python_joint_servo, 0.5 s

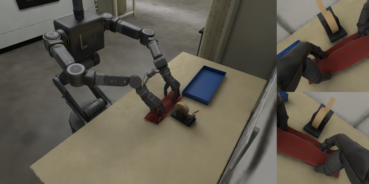R joints 85 17 -87 58 51 -48 57, 721 -71 822, 11 15 -98, 99 0 11, 41, tips 15 11 125, 26 67 127, 7 67 127, -11 43 56, -22 42 51. L joints 85 18 -86 59 53 -49 55, 720 82 821, 9 -14 -98, -100 0 -10, 40, tips 15 -12 125, 25 -68 127, 4 -66 126, -10 -43 56, -22 -42 51. Torso joints 224. Base. Camera 1105 -717 1592, -48 60 -64, 78 63 0
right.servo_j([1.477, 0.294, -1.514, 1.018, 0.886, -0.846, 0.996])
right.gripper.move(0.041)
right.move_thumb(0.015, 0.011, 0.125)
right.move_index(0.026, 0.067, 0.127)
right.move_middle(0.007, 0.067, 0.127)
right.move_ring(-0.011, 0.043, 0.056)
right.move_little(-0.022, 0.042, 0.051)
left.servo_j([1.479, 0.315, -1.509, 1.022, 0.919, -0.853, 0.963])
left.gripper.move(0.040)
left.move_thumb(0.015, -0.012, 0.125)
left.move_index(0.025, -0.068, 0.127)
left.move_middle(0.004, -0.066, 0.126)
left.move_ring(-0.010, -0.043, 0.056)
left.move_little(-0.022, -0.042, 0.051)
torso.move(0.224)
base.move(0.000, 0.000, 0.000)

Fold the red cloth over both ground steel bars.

right.servo_j([1.474, 0.403, -1.541, 1.271, 0.801, -0.923, 1.152])
right.gripper.move(0.027)
right.move_thumb(0.020, 0.060, 0.109)
right.move_index(0.020, 0.041, 0.117)
right.move_middle(0.005, 0.042, 0.116)
right.move_ring(-0.011, 0.044, 0.055)
left.servo_j([1.464, 0.419, -1.517, 1.269, 0.824, -0.933, 1.113])
left.gripper.move(0.026)
left.move_thumb(0.020, -0.062, 0.109)
left.move_index(0.021, -0.043, 0.118)
left.move_middle(0.006, -0.044, 0.117)
left.move_ring(-0.011, -0.043, 0.056)
left.move_little(-0.021, -0.041, 0.051)
